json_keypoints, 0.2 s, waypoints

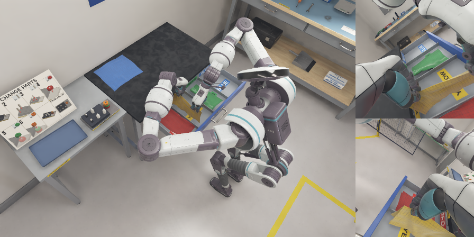R 419 126 900, 0 0 -100, -1 100 0, 0, tips 19 51 153, 29 65 156, 5 56 152. L 591 103 899, 1 0 -100, -1 100 0, 0, tips 21 -40 152, 31 -57 153, 7 -54 151. Base. Camera -5 928 2158, 31 -44 -84, -75 -66 7
{"right": {"points": [419.4, 125.4, 1020.2, 419.3, 116.0, 900.2, 419.1, 136.0, 900.3], "thumb": [19.4, 50.9, 153.4], "index": [28.9, 64.8, 155.5], "middle": [5.3, 56.2, 152.4]}, "left": {"points": [590.0, 103.8, 1019.0, 590.6, 113.5, 898.9, 590.7, 93.5, 899.0], "thumb": [21.5, -40.3, 152.4], "index": [31.1, -57.2, 153.1], "middle": [6.8, -54.5, 151.5]}, "base": [0.0, 0.0, 0.000]}

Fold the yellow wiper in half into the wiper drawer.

{"right": {"points": [418.9, 129.9, 1010.7, 418.9, 120.6, 890.6, 418.7, 140.6, 890.7], "thumb": [24.8, 81.7, 139.8], "index": [28.6, 41.2, 145.2], "middle": [6.8, 50.8, 149.6]}, "left": {"points": [590.0, 107.4, 1009.4, 590.8, 117.1, 889.3, 590.9, 97.1, 889.4], "thumb": [24.7, -66.7, 143.2], "index": [28.8, -40.7, 145.0], "middle": [7.0, -51.4, 148.9]}}
